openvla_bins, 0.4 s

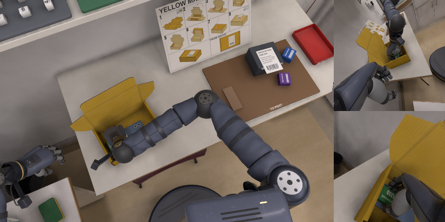R -209 127 1079, 0 36 93, -53 -79 30, 38, tips 15 18 124, 21 71 125, 4 71 125, -12 71 121, -27 70 109. L -380 188 909, 0 35 94, -67 69 -26, 31, tips 15 -24 124, 21 -70 126, 4 -69 125, -13 -70 122, -28 -72 109. Base. Camera 1945, 0 -35 -94

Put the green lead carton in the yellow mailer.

128 128 128 128 128 128 116 128 108 132 129 140 131 128 135 129 128 134 129 128 131 128 128 128 128 128 128 128 82 128 128 128 128 128 128 128 128 128 128 128 128 128 128 128 128 128 128
